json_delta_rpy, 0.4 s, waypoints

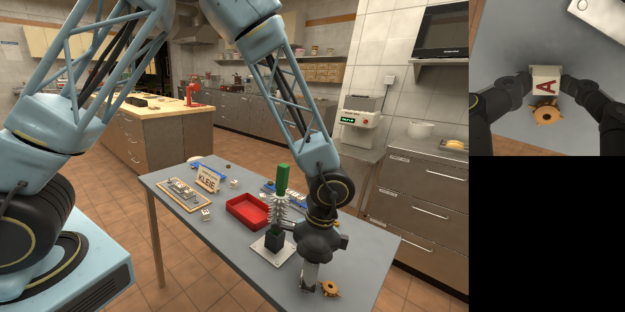R 463 -397 835, 5 1 -100, 97 25 5, 25, tips 0 -27 175, 30 114 166, 0 22 178, -30 119 162. Camera 30 -464 1313, 76 53 -37, 58 -81 2

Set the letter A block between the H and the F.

{"arm": {"position": {"x": 8.7, "y": 1.4, "z": 90.0}, "rotation": {"roll": 0.1, "pitch": 0.1, "yaw": -0.3}, "grip": 0.07, "thumb": {"thumb_x": 0.0, "thumb_y": 9.5, "thumb_z": -2.7}, "index": {"index_x": 0.0, "index_y": -5.3, "index_z": 4.1}, "middle": {"middle_x": 0.0, "middle_y": -13.3, "middle_z": -4.5}, "ring": {"ring_x": 0.0, "ring_y": -12.1, "ring_z": 8.0}}}
